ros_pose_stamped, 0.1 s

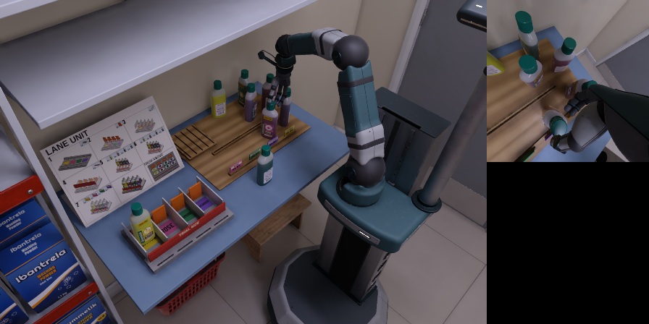R -48 -486 1043, 59 11 -80, -78 -16 -60, 53, tips 15 13 124, 21 80 125, 4 81 125. Base. Camera 897 355 2022, -47 -50 -72, -74 68 1
pose: {position: {x: -0.0483, y: -0.4863, z: 1.0427}, orientation: {x: -0.734, y: 0.601, z: -0.202, w: 0.243}}
gripper: {position: 0.0527}
thumb: {thumb_x: 0.0152, thumb_y: 0.0128, thumb_z: 0.1242}
index: {index_x: 0.0208, index_y: 0.0803, index_z: 0.1251}
middle: {middle_x: 0.0039, middle_y: 0.0807, middle_z: 0.1252}
base: {forward: 0.0000, left: 0.0000, turn_left: 0.000}

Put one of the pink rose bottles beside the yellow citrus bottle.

pose: {position: {x: -0.0484, y: -0.4829, z: 1.0671}, orientation: {x: -0.783, y: 0.549, z: -0.201, w: 0.213}}
gripper: {position: 0.0522}
thumb: {thumb_x: 0.0153, thumb_y: 0.0127, thumb_z: 0.1240}
index: {index_x: 0.0208, index_y: 0.0804, index_z: 0.1251}
middle: {middle_x: 0.0040, middle_y: 0.0808, middle_z: 0.1252}
base: {forward: 0.0001, left: 0.0000, turn_left: 0.000}
